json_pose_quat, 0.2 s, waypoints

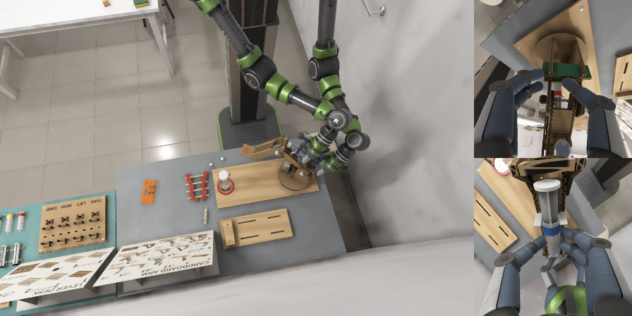R 564 90 1062, -16 -25 -95, -85 53 0, 16, tips 0 -18 144, 12 17 146, -12 15 146. L 590 166 952, -22 -36 -91, 84 -55 1, 29, tips 0 23 145, 12 -23 146, -12 -23 146. Base. Camera 942 -229 2096, -36 5 -93, 16 99 -1
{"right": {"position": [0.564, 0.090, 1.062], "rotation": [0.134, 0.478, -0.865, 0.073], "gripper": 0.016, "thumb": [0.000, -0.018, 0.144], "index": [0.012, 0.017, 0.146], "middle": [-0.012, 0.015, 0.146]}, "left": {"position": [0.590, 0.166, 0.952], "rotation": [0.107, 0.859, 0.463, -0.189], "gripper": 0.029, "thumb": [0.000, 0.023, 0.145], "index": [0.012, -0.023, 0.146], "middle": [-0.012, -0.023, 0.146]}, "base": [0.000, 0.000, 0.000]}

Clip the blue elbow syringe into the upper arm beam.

{"right": {"position": [0.563, 0.090, 1.061], "gripper": 0.001, "thumb": [0.000, 0.002, 0.136], "index": [0.012, 0.000, 0.139], "middle": [-0.012, -0.003, 0.139]}, "left": {"position": [0.589, 0.167, 0.948], "rotation": [0.103, 0.859, 0.464, -0.191], "gripper": 0.031, "thumb": [0.000, 0.025, 0.145], "middle": [-0.012, -0.023, 0.147]}}
